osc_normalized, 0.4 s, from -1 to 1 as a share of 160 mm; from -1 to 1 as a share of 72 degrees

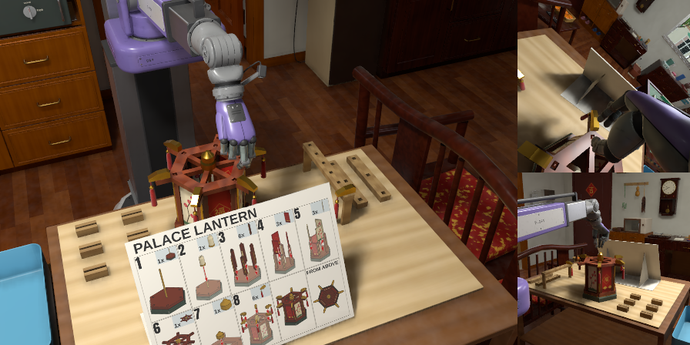R 734 32 1064, -15 -5 -99, 99 -2 -14, 26, tips 15 27 122, 23 68 123, 6 68 123, -9 31 78, -18 32 70. Base. Camera 1630 -281 1803, -72 28 -64, 37 93 -1

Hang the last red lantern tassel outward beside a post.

[0.170, 0.647, -0.138, 0.013, -0.024, 0.004, 0.45, 0.000, 0.000, 0.000, 0.000, 0.000, 0.000, 0.000, 0.000, 0.000, 0.000, 0.000, 0.000, 0.000, 0.000, 0.000, 0.000, 0.000, 0.000]
